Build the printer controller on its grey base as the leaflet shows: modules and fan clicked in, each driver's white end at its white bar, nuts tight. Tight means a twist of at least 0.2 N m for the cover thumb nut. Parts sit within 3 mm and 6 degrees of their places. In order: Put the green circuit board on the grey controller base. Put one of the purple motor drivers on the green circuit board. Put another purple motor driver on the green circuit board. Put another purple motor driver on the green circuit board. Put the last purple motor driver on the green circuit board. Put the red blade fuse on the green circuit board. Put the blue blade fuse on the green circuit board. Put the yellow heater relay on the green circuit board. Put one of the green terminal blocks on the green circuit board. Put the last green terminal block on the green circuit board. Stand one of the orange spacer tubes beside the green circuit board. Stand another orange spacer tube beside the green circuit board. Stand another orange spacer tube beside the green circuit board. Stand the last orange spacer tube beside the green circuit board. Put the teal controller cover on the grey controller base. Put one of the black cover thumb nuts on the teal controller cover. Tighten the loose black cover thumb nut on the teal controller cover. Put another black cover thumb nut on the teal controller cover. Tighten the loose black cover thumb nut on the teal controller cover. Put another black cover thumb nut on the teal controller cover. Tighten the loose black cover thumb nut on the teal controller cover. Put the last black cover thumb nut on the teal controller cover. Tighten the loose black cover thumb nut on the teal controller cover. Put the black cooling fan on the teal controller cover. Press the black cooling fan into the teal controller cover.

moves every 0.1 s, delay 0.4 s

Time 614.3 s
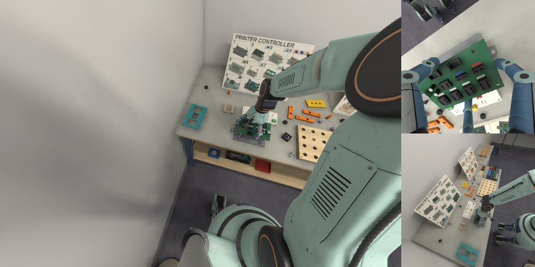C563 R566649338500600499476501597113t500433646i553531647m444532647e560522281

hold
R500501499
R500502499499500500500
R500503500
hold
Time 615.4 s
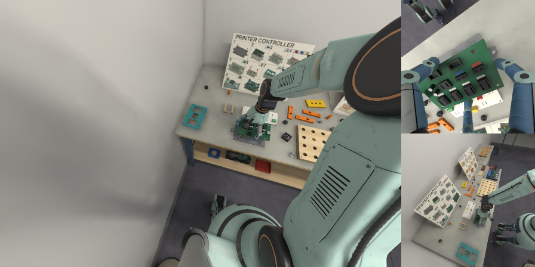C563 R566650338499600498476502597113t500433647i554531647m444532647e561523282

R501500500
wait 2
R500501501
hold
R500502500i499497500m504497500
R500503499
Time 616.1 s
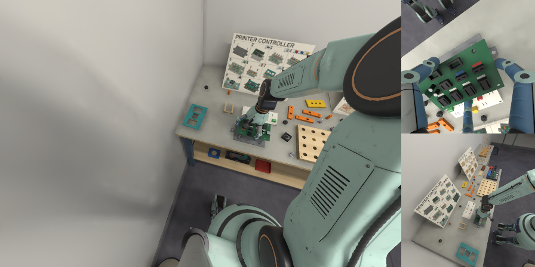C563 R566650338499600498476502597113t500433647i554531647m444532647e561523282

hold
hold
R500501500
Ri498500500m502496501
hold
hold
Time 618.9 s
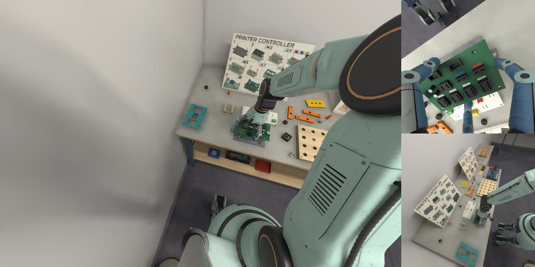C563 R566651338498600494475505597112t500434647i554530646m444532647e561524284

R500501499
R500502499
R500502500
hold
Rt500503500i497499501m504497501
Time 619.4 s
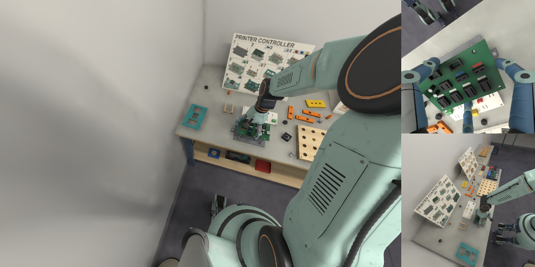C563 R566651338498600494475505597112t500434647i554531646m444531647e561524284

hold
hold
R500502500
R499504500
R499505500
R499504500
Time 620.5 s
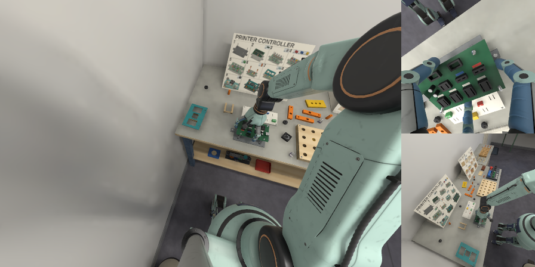C563 R565654338498600494475505597112t500434647i553530647m445532647e561525286

R500500501
R500501501
R499501500
hold
R499501499
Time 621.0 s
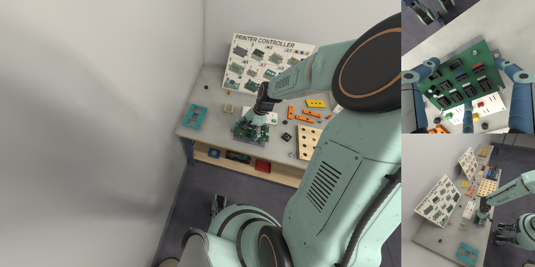C563 R566655338498600494475505597112t500434647i553531647m445532647e561526286

R500502500i499499500m503496500
R501504500
hold
hold
hold
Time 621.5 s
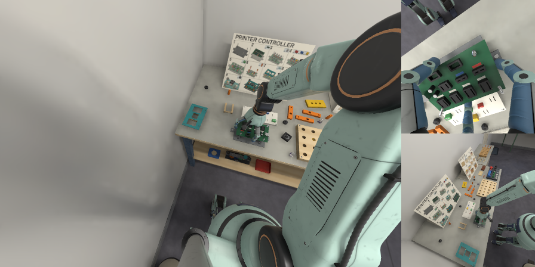C563 R565655338498600494475505597111t500434647i553531647m445532647e561526286

R500508500
R500516500
R500515500
R500509500
R500505500
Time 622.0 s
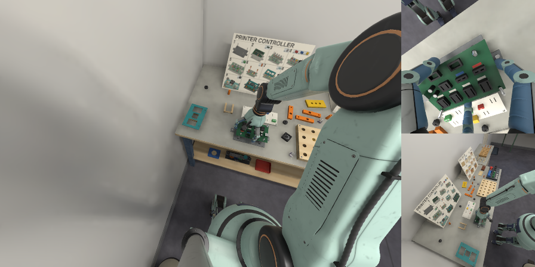C563 R566657338498600495475505597111t500434647i553531647m445531647e561526287

hold
hold
R500500500t500502500i500499500m502498501
R500498500t500501500m501499500
Rt500499500i501501500m499501500
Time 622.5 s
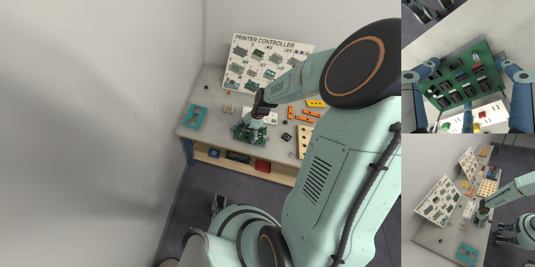C563 R566662338499600495475505597111t500434647i553530647m445531646e561530290

Rt500497500i503502500m497501500
Rt500495500i505503500m496502500
Rt500491500i509506500m491505500
Rt500494500i508505500m491505500
Rt500498500m495503500
hold
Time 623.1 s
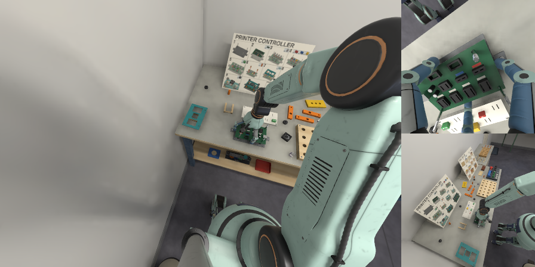C563 R566662338498600495475505597114t500432647i554531647m444532646e561529290

Rm502499500
Ri501500499
hold
R500494499
R500482499
R500474500t500512500i489494500m510494500
R500472500
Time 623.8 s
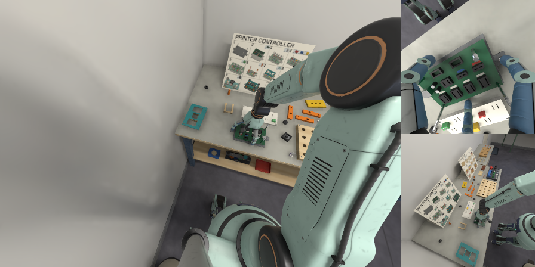C563 R566662338498600494475505597132t500426647i564537647m436537647e561530290

R503472499t500510500i489494500m510494500
R508473496t500505500i489494500m510494500
R513477492500500500500t500504500i489494500m511494500
R518483489t500505500i489494500m510494500
R521488487t500507500i489494500m510494500
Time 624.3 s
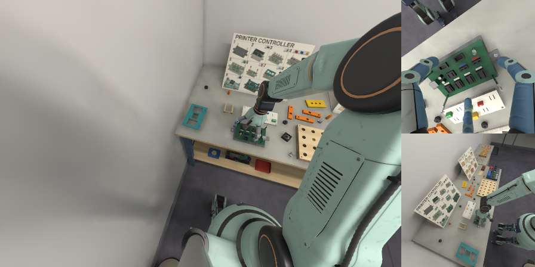C563 R566652338498600495475505597115t500435647i557532647m443532647e561524284

R523492487501499499500t500508500i490494500m511494500
R525495486t500509500i490494500m511494500
R524498485t500509500i490494500m511494500
R525500485t500511500i490494500m511494500
R524500486501499500500t500512500i490494500m511494500
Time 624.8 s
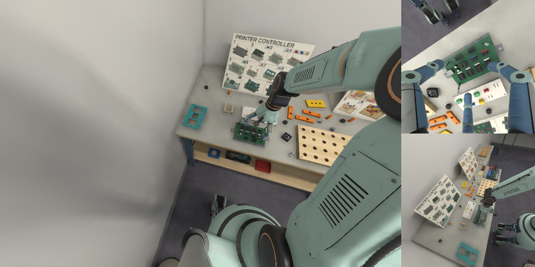C563 R573641333498600495475504597087t500443647i541524646m457524647e563518275

R525500486t500512500i490494500m511494500
R525500485t500512500i490495500m509495500
R525500485500500499500t500512500i495497500m505497500
R525500486501499499500t500513500i496498500m504498500
R524500486501499499500t500502499i497498499m503498499
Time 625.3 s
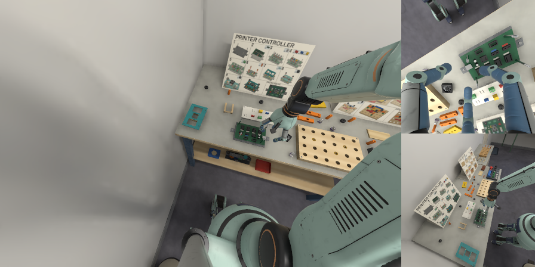C563 R586640325499600497474503597053t500458647i527515647m473515647e567515270

R525500485t500502499i494496498m506497498
R525500485t500502499i499499499m502499499
R525501485501499499500t500506500i497498499m503498499
R524504485t500505499m502499499
R524506486
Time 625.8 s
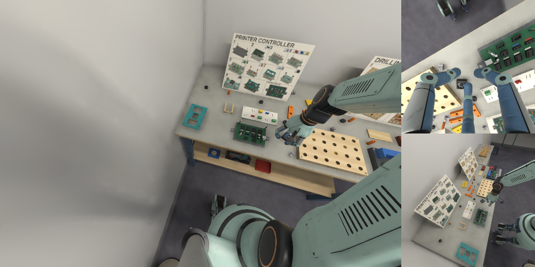C563 R600640317499600498473501596028t500476647i518510647m482510647e571514266

R521511488t500500501i501501501m498501501
R517517490t500500502i504502502m496502502
R511522493t500500501
R504523498
R501519499i501501500
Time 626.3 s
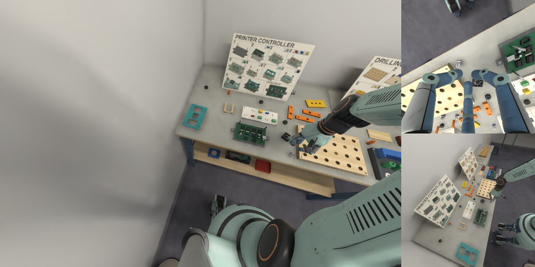C563 R613641309500600500472500596018t500480645i514508645m487508645e577515264

hold
R500502500
hold
hold
R501509500501501500500t500502500i497498499m503498499
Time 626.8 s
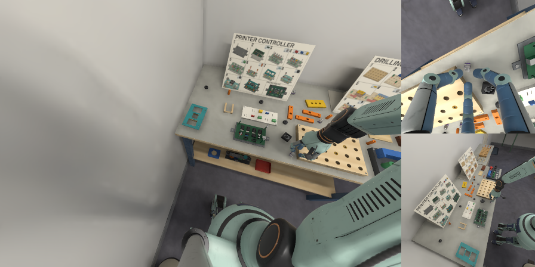C563 R618652306500600499472501596024t500480646i517510647m483510647e583519269

R502518500t500506498i492496497m508495497
R502519500500501500500t500502500i497498499m504498499
R501516500t500505498i493496497m507496497
R500512500t500498501i503502501m496502501
R499509500i503502502
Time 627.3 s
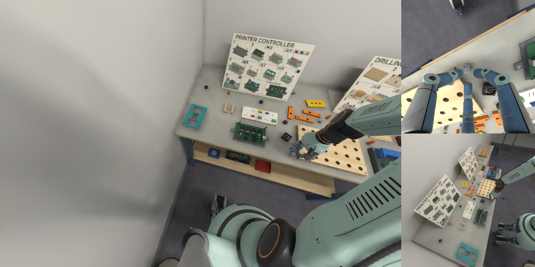C563 R618654306500600500472500596023t500480646i517510646m483510647e584520270

R500505500i505502502m495503502
R500502500
Ri501500501
Rt500504500i496498500m504498500
hold
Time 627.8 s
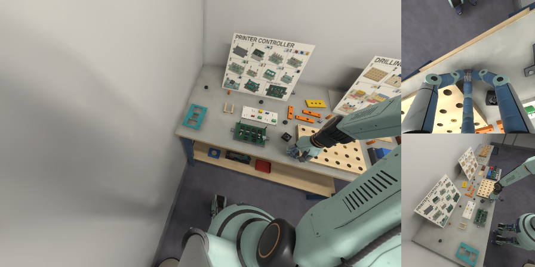C563 R619662306500600500473500596016t500483646i513508645m486508645e588525274

Rt500505500i495497500
Rt500505500i496497500m504498500
Rt500501499i498498499m502499499
Rt500505497i492495495m507496496
Rt500509495i487493492m512493493
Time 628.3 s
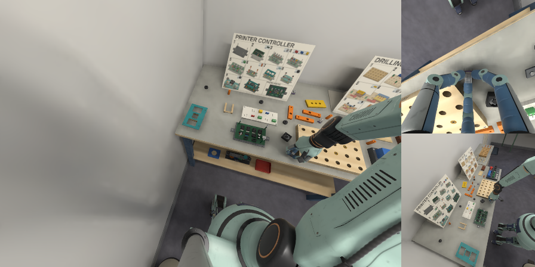C563 R619662306500600500473500596014t500485647i513508647m487507647e588525274

Rt500511494i486492491m513493492
Rt500509496i489493494m510494495
Rt500507497i492494495m508496496
hold
hold
R500494500
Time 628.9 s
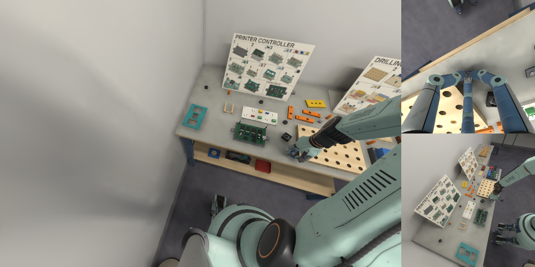C563 R619662306500600500473500596010t500487646i511507646m489506646e588525274

R500488500
R500480500
R499472501
R492466507500497500500
R483464516500493500500
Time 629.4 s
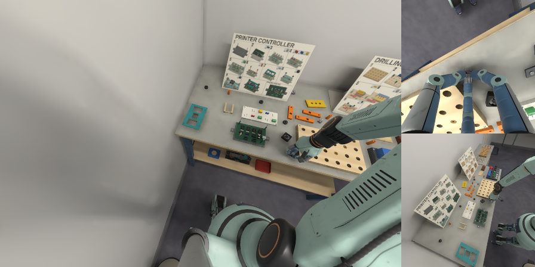C563 R619661306500600500473500596011t500486646i512507646m489506646e587524274

R472473526500489500500t500508496i490493494m509495495
R465486532500485500500t500509495i489492493m510494494
R462495536499483500500t500510495i487491492m511493493
R461499537499482501500t500508496i489492494m509495495
R460501537500483501500t500509496i488492493m510494495
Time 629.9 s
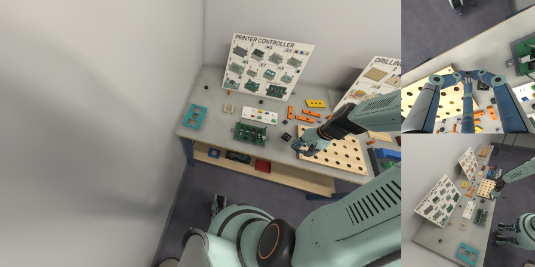C563 R615646309500600500469500595011t500486646i512507646m489506646e579517267

R462505535501485501500t500510495i488491492m511494494
R467514530501487500500t500508496i490492493m509495495
R476523522500491500500t500509495i488491492m510495494
R487525513t500510495m511494494
R496522504501499501500t500508496i490492494m509495495
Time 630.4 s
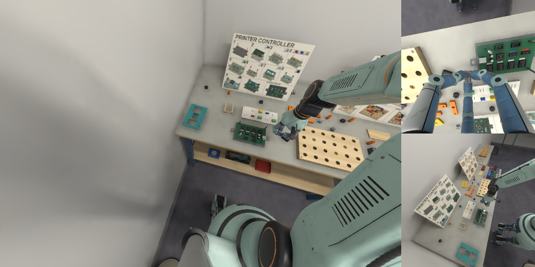C563 R595642328501600499442501581010t500487646i512507646m489506646e571518273

R500513499t500507497i491493495m507496496
R500505499m506496497
hold
R500500500
hold
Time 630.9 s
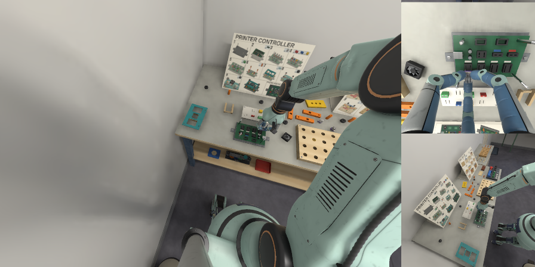C563 R584653338501600499431501572010t500487646i512507646m489506646e569525283

hold
hold
R501500500
hold
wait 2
R499503498501500499500
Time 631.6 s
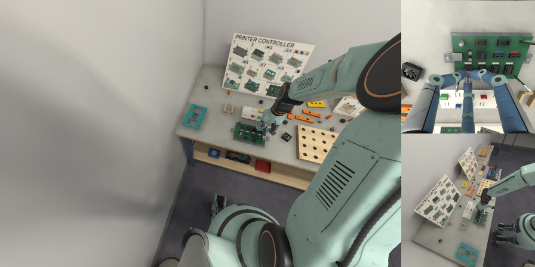C563 R584654338500600500431500572011t500486646i512507646m489506646e569525284

R498506497502499499500
R499505498
R500503500
R500503501
hold
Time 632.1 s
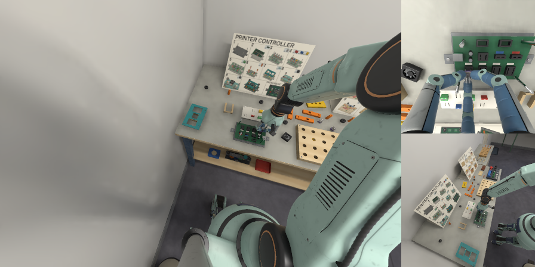C563 R584655338501600501431500572011t500486646i512507646m489506646e569525284

R499501500
R498500500
R501500500
R503500500
R501500501
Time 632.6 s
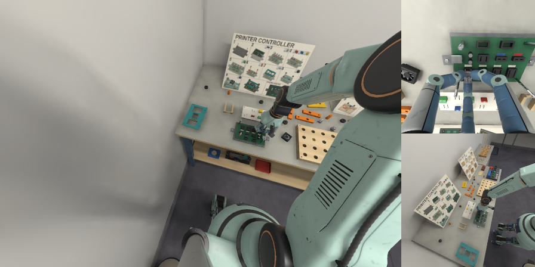C563 R584656338501600501430500572011t500486646i512507646m489506646e569526285

R498500502
R499500501
R502500500
R502501499
R499501498
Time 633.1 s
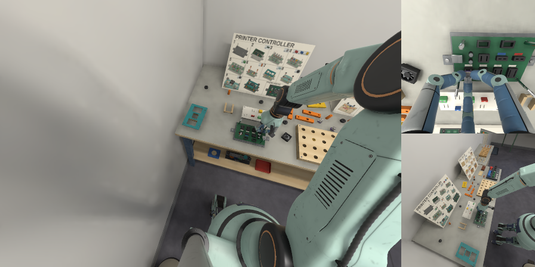C563 R584656338501600502430500572011t500486646i512507646m489506646e569526285

R498502499
Rt500509496i491492494m508496496
R500502500t500510495i490491493m510496495
Rt500511495i488490493m511495494
hold
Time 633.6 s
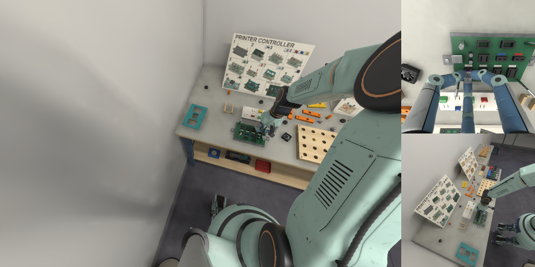C563 R584657338501600502430500572011t500486646i512507646m489506646e569526285

R500502500i488490492
hold
R500499500
R500496500
Rt500509496i490491494m508496496
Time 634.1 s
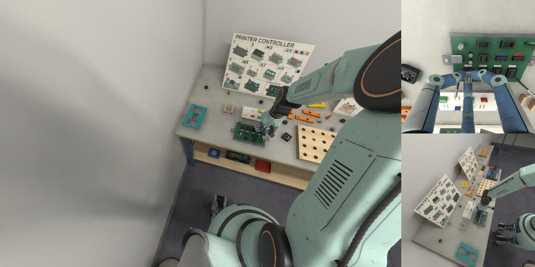C563 R584657338501600502430500572010t500487646i512507646m489506645e569526285

R500500499501500501500t500507496i492492495m506497497
R500502500
R500502500500500501500
R500502500
R500502501
